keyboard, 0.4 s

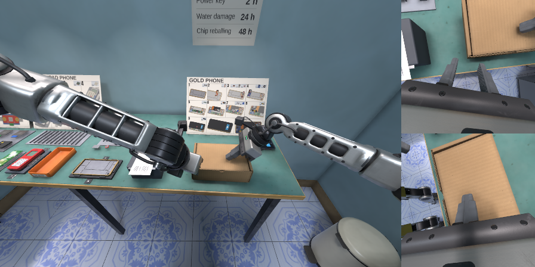R 111 409 365, -58 81 8, 14 0 99, 0. L -42 376 296, 13 88 47, 93 6 -37, 41. Base. Head 3 39. Camera 496, 0 63 78, 100 0 0

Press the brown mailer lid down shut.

R> f2 L> a52 w8 i9 e14 j1 x1
